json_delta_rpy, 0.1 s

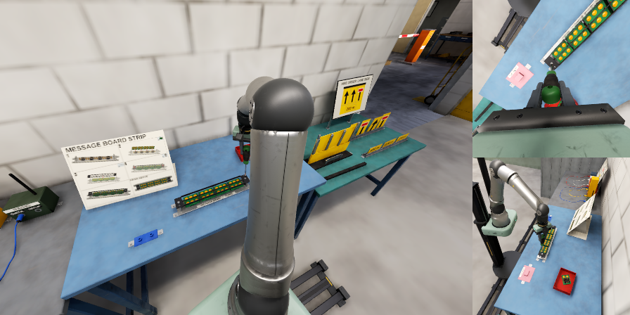R 454 -289 228, 2 -5 -100, 79 61 -2, 31. Base. Camera 1 100 713, 61 -44 -66, -59 -81 0

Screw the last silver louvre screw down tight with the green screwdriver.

{"arm": {"position": {"x": -0.1, "y": -0.1, "z": 0.0}, "rotation": {"roll": 0.0, "pitch": -0.1, "yaw": 12.6}, "grip": 0.20}}
